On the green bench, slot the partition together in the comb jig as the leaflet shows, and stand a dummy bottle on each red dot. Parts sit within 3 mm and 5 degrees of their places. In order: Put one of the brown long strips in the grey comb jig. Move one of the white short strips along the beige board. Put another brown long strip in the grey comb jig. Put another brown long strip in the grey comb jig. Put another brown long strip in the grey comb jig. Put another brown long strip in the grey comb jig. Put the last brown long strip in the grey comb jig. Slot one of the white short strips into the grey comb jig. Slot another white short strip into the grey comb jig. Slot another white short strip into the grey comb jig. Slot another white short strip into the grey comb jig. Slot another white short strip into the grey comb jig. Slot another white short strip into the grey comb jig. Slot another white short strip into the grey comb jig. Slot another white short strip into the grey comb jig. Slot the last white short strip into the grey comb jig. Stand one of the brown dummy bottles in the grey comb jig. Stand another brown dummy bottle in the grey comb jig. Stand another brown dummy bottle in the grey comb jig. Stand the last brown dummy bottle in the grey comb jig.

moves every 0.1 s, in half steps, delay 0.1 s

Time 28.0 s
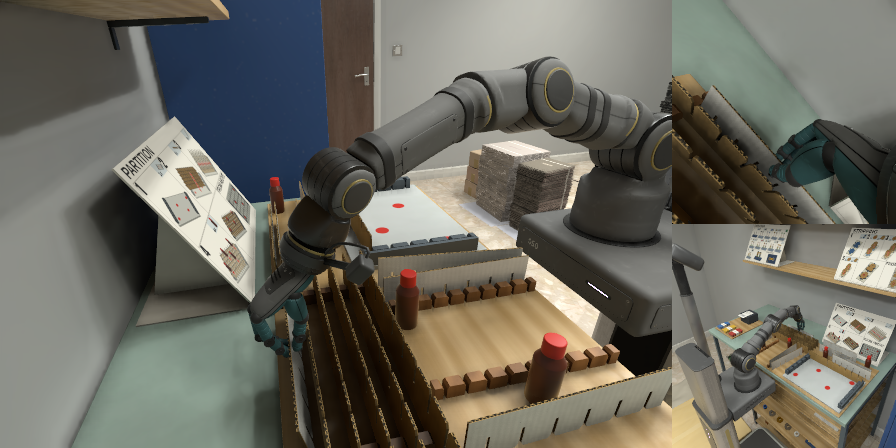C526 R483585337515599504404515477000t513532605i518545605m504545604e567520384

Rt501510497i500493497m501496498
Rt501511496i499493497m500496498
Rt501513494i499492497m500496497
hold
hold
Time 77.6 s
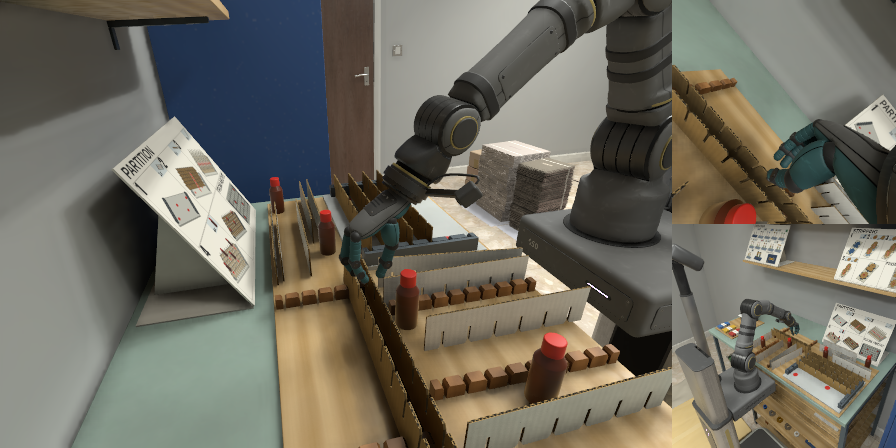C526 R510572355500600500403500474012t513527604i518551605m504551605e598486389

R496528487
hold
hold
hold
hold
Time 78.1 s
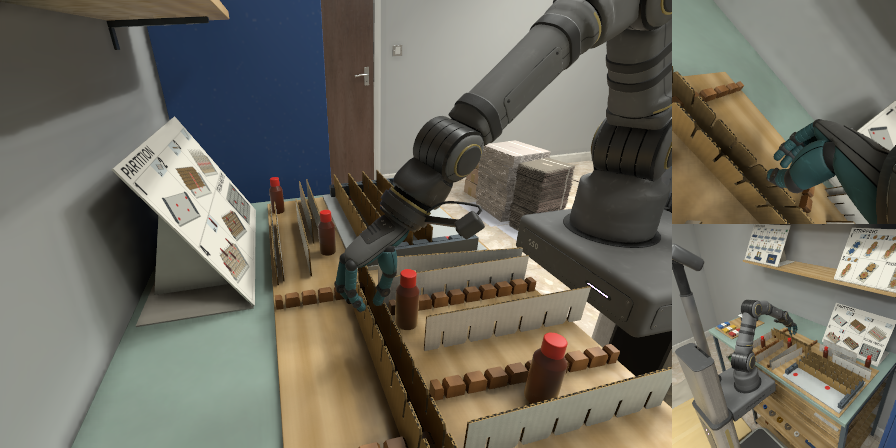C526 R509577349500600500403500476012t513527604i518551605m504551605e595489384

hold
hold
R500498504
hold
hold
hold
Rt500502500i500499500m500499500
hold
hold
Ri500499500
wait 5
R501508502
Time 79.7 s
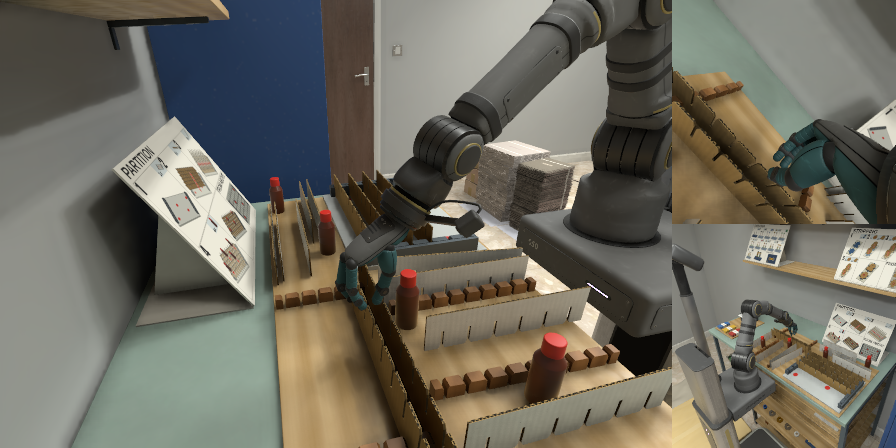C526 R509577349500600500403500476009t513529604i517550605m504550605e595489384

R504518503
R504528503
R501530502
R499528503
R499524503
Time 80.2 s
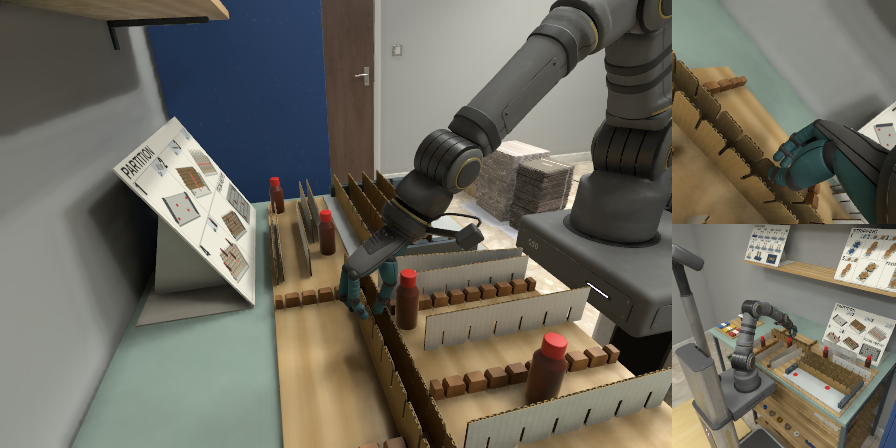C526 R509582350500600500403500475009t513529604i517550605m504550605e594490383

hold
R500506500
hold
hold
hold
Rt500506500i500494499m500494499
